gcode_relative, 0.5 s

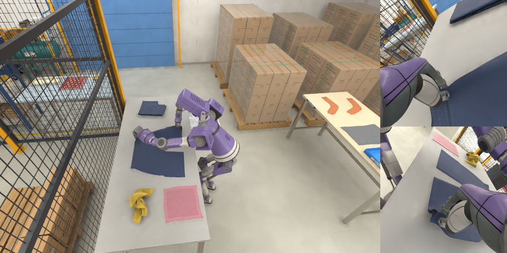R 390 -162 871, 1 0 -100, -15 99 0, 0, tips 16 45 121, 20 61 125, 4 59 124, -13 57 122. L 723 105 839, 0 0 -100, -80 59 0, 0, tips 17 -45 121, 21 -60 125, 4 -57 124, -12 -55 122. Base. Camera -188 1253 2262, 23 -70 -68, -95 -32 1

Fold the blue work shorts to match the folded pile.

T1 G91 G1 X-12.9 Y29.7 Z62.5
T2 G91 G1 X-3.8 Y9.4 Z26.4
